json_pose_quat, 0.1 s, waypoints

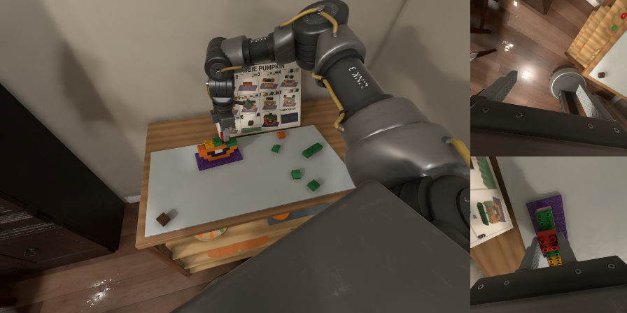R 584 -262 132, 0 0 -100, -98 20 0, 31. L 495 406 375, 0 0 -100, 0 -100 0, 110. Base. Head -30 50. Camera 117 -38 615, 56 -32 -77, -50 -87 0
{"right": {"position": [0.584, -0.262, 0.132], "rotation": [0.002, -0.633, 0.774, 0.000], "gripper": 0.031}, "left": {"position": [0.495, 0.406, 0.375], "rotation": [0.000, 1.000, 0.001, 0.000], "gripper": 0.110}, "base": [0.000, 0.000, 0.000], "head": [-0.524, 0.873]}

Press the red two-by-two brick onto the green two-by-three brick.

{"right": {"position": [0.584, -0.260, 0.115], "rotation": [-0.002, -0.631, 0.776, 0.001], "gripper": 0.000}, "left": {"position": [0.495, 0.405, 0.375]}, "head": [-0.517, 0.872]}
